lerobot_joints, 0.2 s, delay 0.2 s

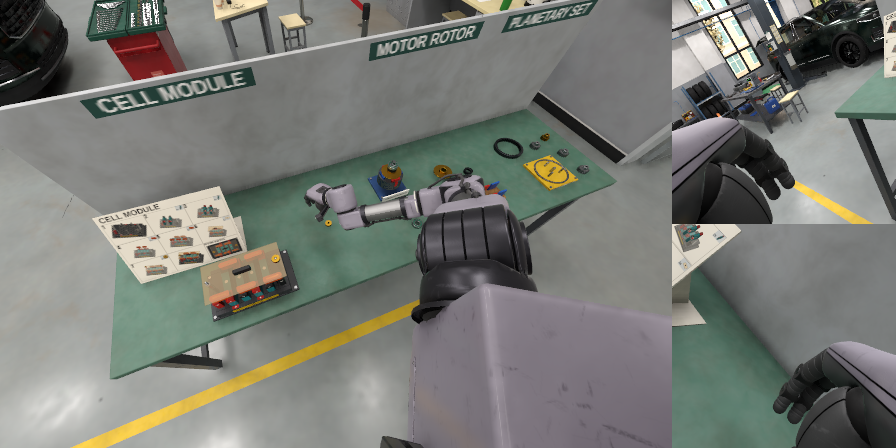R joints -32 49 98 -4 -40 76, 349 -581 1010, 9 -9 -99, 79 -60 13, 40, tips 15 19 124, 23 74 125, 5 75 125, -11 40 66, -27 37 60. L joints -57 9 135 -1 -23 18, 229 276 1057, 30 -14 -94, -95 -10 -29, 42, tips 15 -18 124, 23 -75 125, 5 -75 125, -13 -76 122, -34 -76 109. Torso joints 689. Base. Camera 173 -67 1787, 10 -51 -86, -98 -19 0
{"right_j1.pos": -31.8, "right_j2.pos": 49.2, "right_j3.pos": 97.8, "right_j4.pos": -3.8, "right_j5.pos": -40.4, "right_j6.pos": 75.8, "right_grip.pos": 42, "right_thumb_x.pos": 14.7, "right_thumb_y.pos": 19.4, "right_thumb_z.pos": 124.5, "right_index_x.pos": 23.0, "right_index_y.pos": 74.4, "right_index_z.pos": 125.2, "right_middle_x.pos": 5.0, "right_middle_y.pos": 75.0, "right_middle_z.pos": 125.4, "right_ring_x.pos": -11.3, "right_ring_y.pos": 39.8, "right_ring_z.pos": 65.5, "right_little_x.pos": -27.0, "right_little_y.pos": 37.3, "right_little_z.pos": 59.5, "left_j1.pos": -57.3, "left_j2.pos": 8.7, "left_j3.pos": 134.6, "left_j4.pos": -0.6, "left_j5.pos": -22.7, "left_j6.pos": 18.0, "left_grip.pos": 43, "left_thumb_x.pos": 15.2, "left_thumb_y.pos": -18.3, "left_thumb_z.pos": 123.9, "left_index_x.pos": 23.0, "left_index_y.pos": -75.1, "left_index_z.pos": 125.2, "left_middle_x.pos": 5.0, "left_middle_y.pos": -75.0, "left_middle_z.pos": 125.3, "left_ring_x.pos": -13.3, "left_ring_y.pos": -75.7, "left_ring_z.pos": 121.7, "left_little_x.pos": -34.1, "left_little_y.pos": -75.8, "left_little_z.pos": 109.3, "t1.pos": 688.9, "forward.pos": 0.0, "left.pos": 0.0, "turn_left.pos": 0.0}

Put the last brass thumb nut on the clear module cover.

{"right_j1.pos": -28.3, "right_j2.pos": 51.2, "right_j3.pos": 82.3, "right_j4.pos": 24.0, "right_j5.pos": -24.8, "right_j6.pos": 45.4, "right_grip.pos": 42, "right_thumb_x.pos": 15.0, "right_thumb_y.pos": 18.9, "right_thumb_z.pos": 124.4, "right_index_x.pos": 23.1, "right_index_y.pos": 74.3, "right_index_z.pos": 125.2, "right_middle_x.pos": 5.0, "right_middle_y.pos": 74.4, "right_middle_z.pos": 124.9, "right_ring_x.pos": -11.6, "right_ring_y.pos": 40.0, "right_ring_z.pos": 64.8, "right_little_x.pos": -27.0, "right_little_y.pos": 37.3, "right_little_z.pos": 59.6, "left_j1.pos": -57.3, "left_j2.pos": 8.5, "left_j3.pos": 134.6, "left_j4.pos": -0.8, "left_j5.pos": -22.8, "left_j6.pos": 17.9, "left_grip.pos": 44, "left_thumb_x.pos": 15.3, "left_thumb_y.pos": -18.1, "left_thumb_z.pos": 123.9, "left_index_x.pos": 22.8, "left_index_y.pos": -74.7, "left_index_z.pos": 125.1, "left_middle_x.pos": 5.0, "left_middle_y.pos": -74.3, "left_middle_z.pos": 125.0, "left_ring_x.pos": -13.4, "left_ring_y.pos": -75.6, "left_ring_z.pos": 121.7, "left_little_x.pos": -34.3, "left_little_y.pos": -75.6, "left_little_z.pos": 109.4, "t1.pos": 688.8, "forward.pos": 0.1, "left.pos": 0.1, "turn_left.pos": 0.0}
